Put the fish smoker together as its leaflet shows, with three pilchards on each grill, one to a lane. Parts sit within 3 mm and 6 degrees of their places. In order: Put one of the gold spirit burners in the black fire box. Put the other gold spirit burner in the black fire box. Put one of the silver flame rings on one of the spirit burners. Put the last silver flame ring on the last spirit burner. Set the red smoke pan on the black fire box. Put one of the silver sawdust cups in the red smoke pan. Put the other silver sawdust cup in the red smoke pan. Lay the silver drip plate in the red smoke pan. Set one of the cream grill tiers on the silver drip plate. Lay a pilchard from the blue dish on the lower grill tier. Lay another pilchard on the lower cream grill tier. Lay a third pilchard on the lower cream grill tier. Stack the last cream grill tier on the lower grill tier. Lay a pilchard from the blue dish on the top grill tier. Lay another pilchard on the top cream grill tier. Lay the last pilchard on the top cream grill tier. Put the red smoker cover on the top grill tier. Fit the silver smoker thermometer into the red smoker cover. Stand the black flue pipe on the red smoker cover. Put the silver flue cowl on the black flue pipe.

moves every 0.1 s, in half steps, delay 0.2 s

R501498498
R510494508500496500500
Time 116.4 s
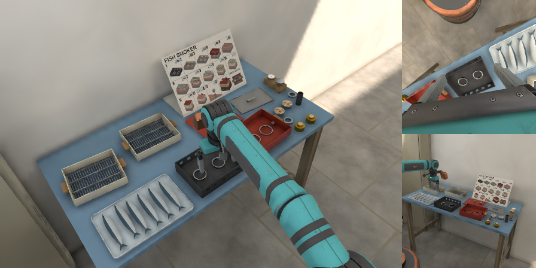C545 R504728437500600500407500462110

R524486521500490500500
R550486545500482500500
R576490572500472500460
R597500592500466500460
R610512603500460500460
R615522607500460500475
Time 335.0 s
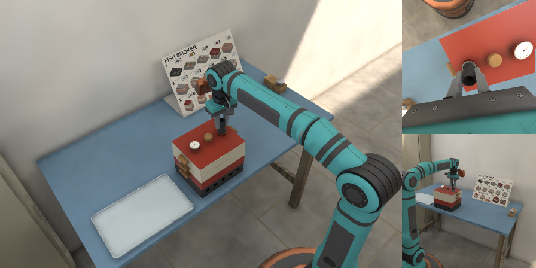C545 R509726483500600500414501450027

R501500498500500500515
hold
hold
hold
R503498499
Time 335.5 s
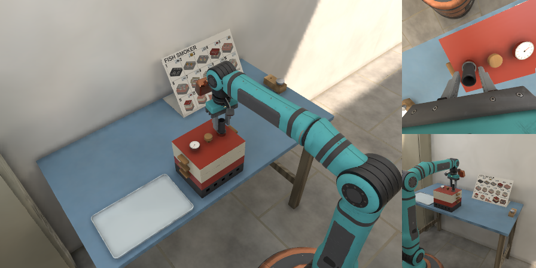C545 R510726483500600500414500450042

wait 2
R503474499
R505450504
R518418521
R531402545500500500516
R552410576
R568432601
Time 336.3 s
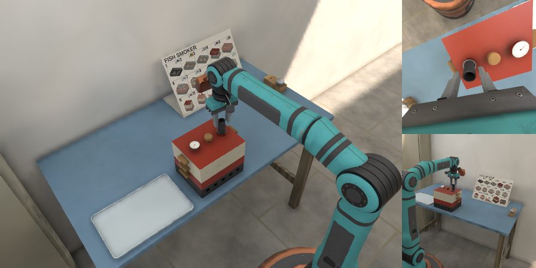C545 R510721484500600501414500450042

R581462618
R588486627
R590506630
R590516630
R590526630
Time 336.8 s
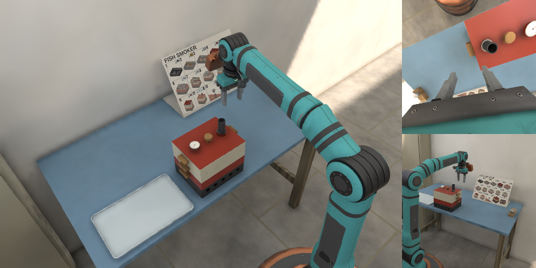C545 R522709501500600500414500450058

R590532630
R588538629
R588542629
R586546628
R586548626
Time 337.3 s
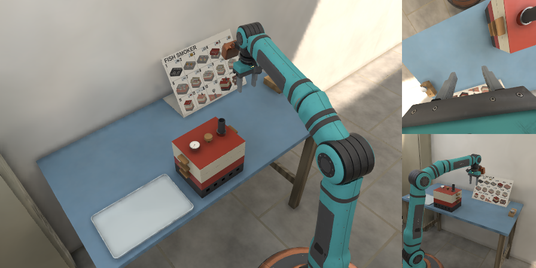C545 R536713523500600500414500450058

R585552626
R583554623
R583556623
R583558623
R582560621
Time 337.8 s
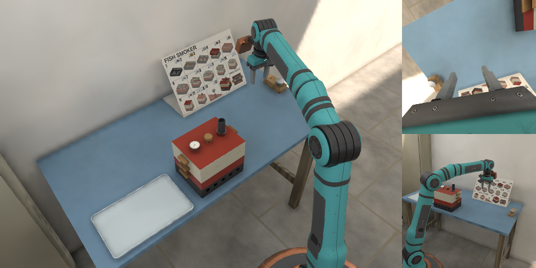C545 R554723550500600500414500450058

R582562621
R580564620
R578568619
R579570617
R578574615
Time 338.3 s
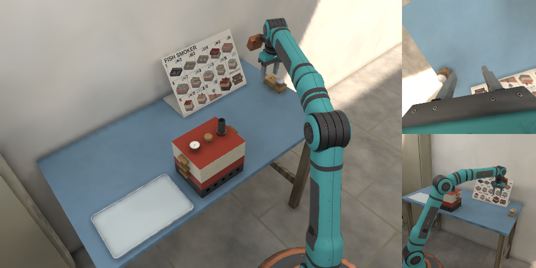C545 R570735573500600500414500450058

R575576612
R570576606
R561574592
R550568575
R535552551
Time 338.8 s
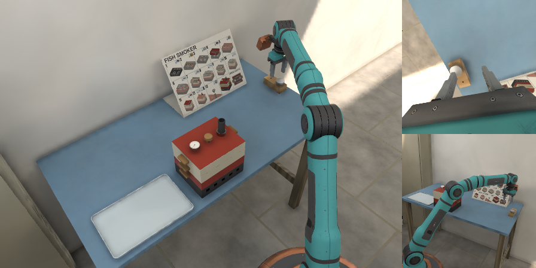C545 R584749595500600500414500450058

R522536529
R510520514
hold
hold
hold
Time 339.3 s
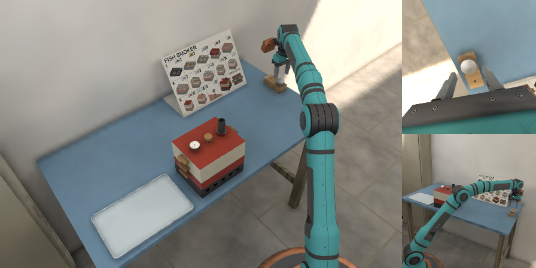C545 R591759605500600500414500450058

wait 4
R498496495
hold
hold
R497494497
hold
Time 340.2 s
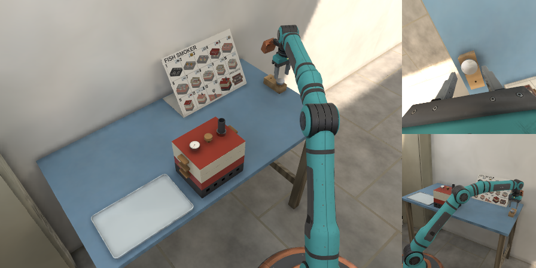C545 R591760606500600500414500450058

hold
R499508497
R501524498
R501542498
R501552498
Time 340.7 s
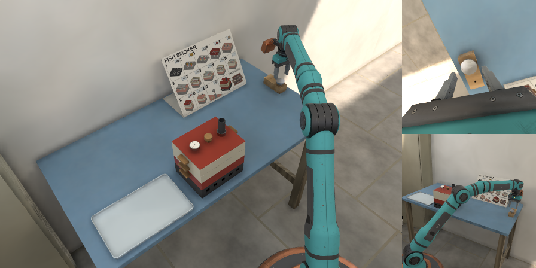C545 R591760606500600500414500450058

R499548497
R499536497
hold
hold
hold
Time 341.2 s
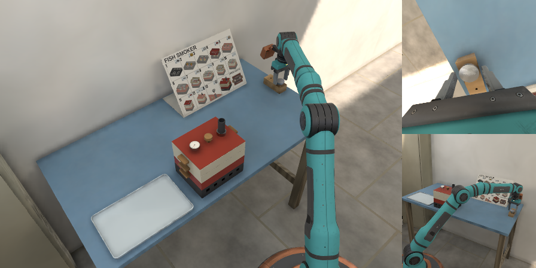C545 R591769606500600500414500450058

R499498497500500500460
R499498497500500500460
R499496497500500500460
R499496497500500500490
R499496497500500500490
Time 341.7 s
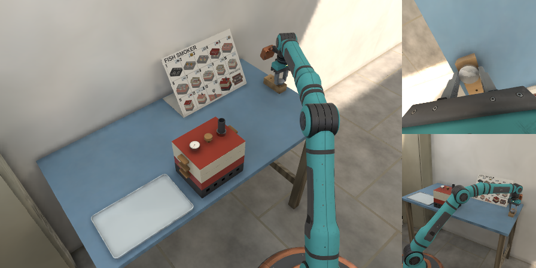C545 R591770606500600500414500450043

R499496497500500500490
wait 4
R499474497
R498450495
R487418478
R473398456
R453396428
R438400406
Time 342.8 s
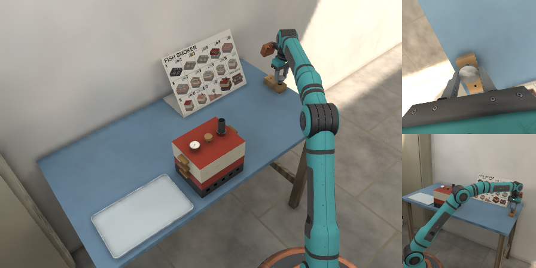C545 R591765605500600500414500450042

R429414390
R423422381
R422428379
R419432376
R419434376
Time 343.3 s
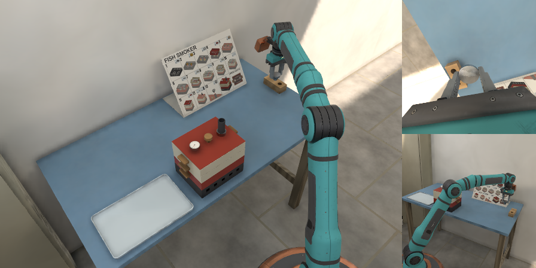C545 R579746587500600500414500450042

R417436375
R420438374
R418440373
R418442373
R418442373
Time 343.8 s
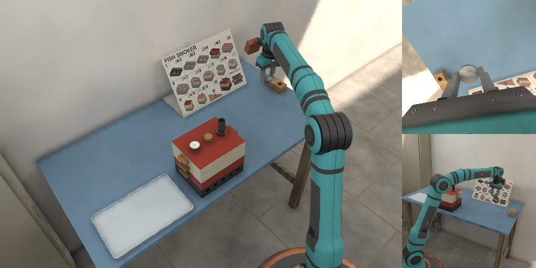C545 R564735564500600500414501450042

R418444373
R418444373
R419446371
R419448371
R417450370
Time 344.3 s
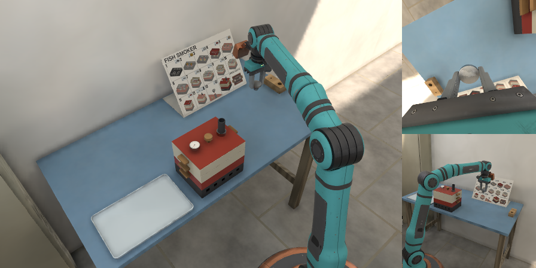C545 R548725541500600500414501450042

R417450370
R417452370
R419454371
R419456371
R419458371
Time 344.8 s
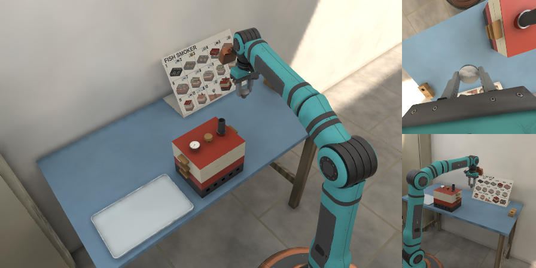C545 R532716517501600501414501450042

R419462371
R422468374
R430480388
R441492404
R458502432
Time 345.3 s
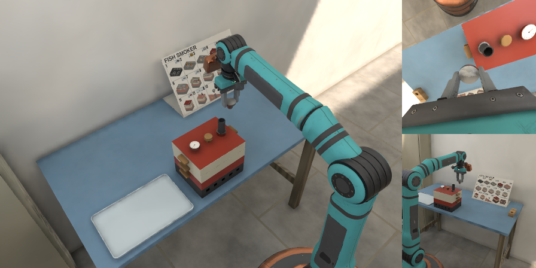C545 R517709494501600501414501450042

R473508456
hold
hold
R499500496
hold
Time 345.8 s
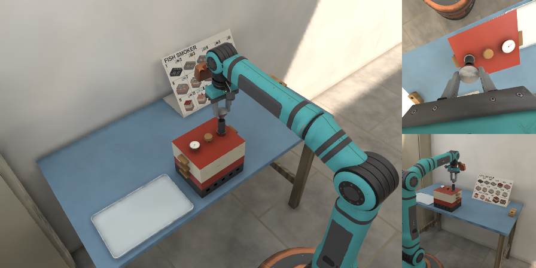C545 R510710483500600500414500450042

hold
hold
hold
R504498499
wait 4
R503506499
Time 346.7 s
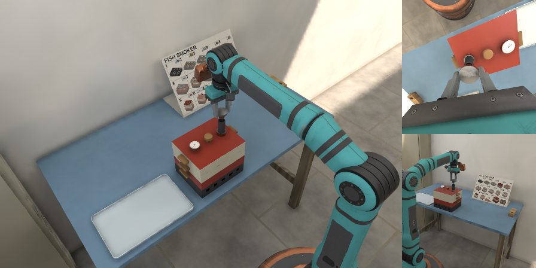C545 R510710483500600500414500450042

R503516499
R503528499
R503534499
R501532498
R501524498
hold
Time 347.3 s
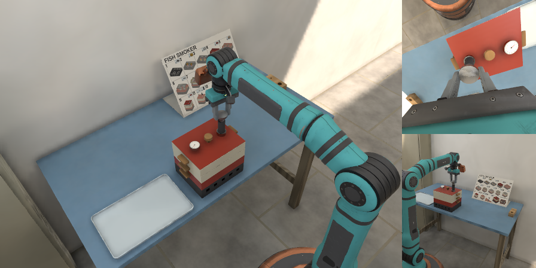C545 R510713483500600500414500450042

hold
hold
R503500499499498502514
hold
hold
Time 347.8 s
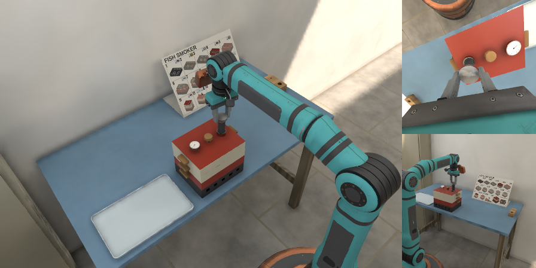C545 R510716483500600500414500450042

R503498499500500500500
hold
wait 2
R501478498500500500540
R503458497500500500540
R509426486500500500540
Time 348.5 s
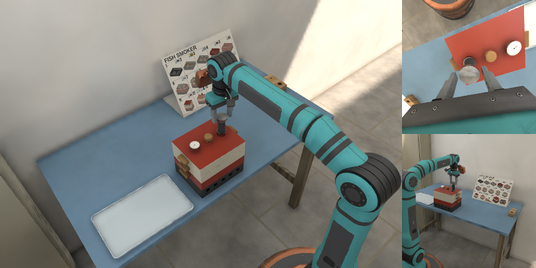C545 R510717483500600500414500449056

R520406475500500500526
R534400457
R548410443
R553432436
R552452438
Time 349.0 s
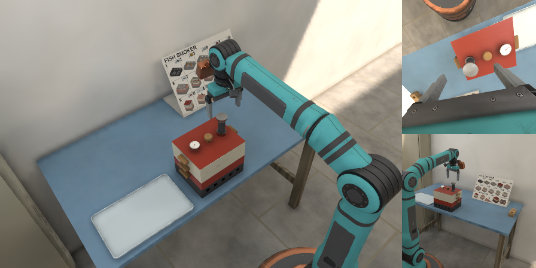C545 R512703480500600500414500449110

R539472450
R527484467
R516492480
hold
hold
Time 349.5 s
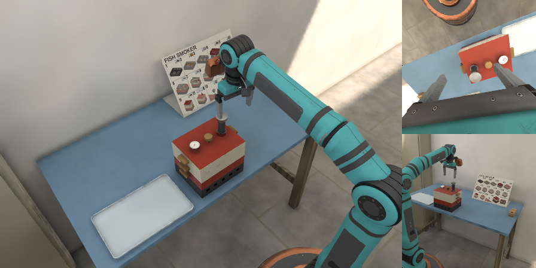C545 R520695470500600500414500449110

hold
hold
hold
hold
hold
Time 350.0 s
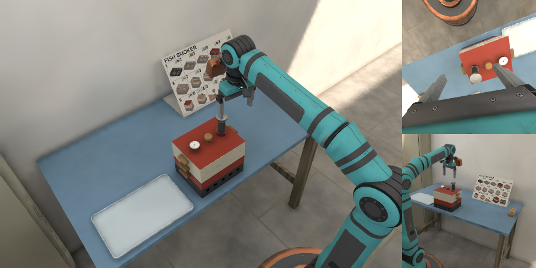C545 R521695469500600500414500449110

hold
hold
hold
hold
hold
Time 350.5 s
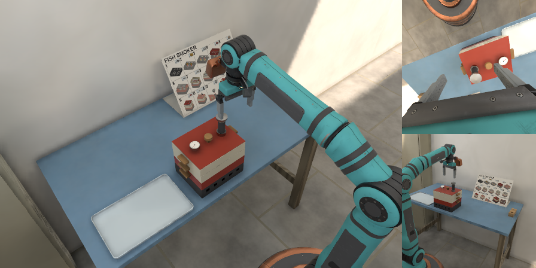C545 R521695469500600500414500449110

done
